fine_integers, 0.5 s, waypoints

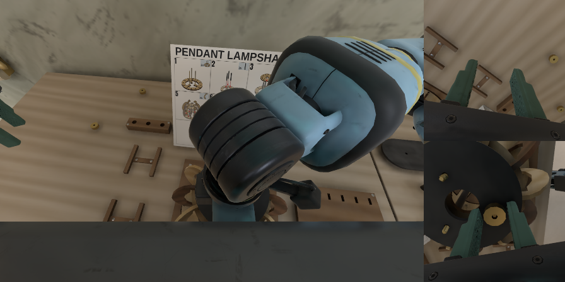R 259 -24 193, 0 1 -100, -100 0 0, 32. L 389 381 246, -1 0 -100, 94 35 -1, 42. Base. Head 0 57. Camera 177 0 533, 54 0 -84, 0 -100 0
25859,-2413,19343,-22207,22176,108,3166,38870,38139,24553,-17855,-25760,134,4199,0,0,0,-7,9951

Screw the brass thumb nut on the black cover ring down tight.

25856,-2386,19348,-20580,23689,103,0,38866,38150,24542,-17853,-25761,136,4199,-14,1,0,-10,9948
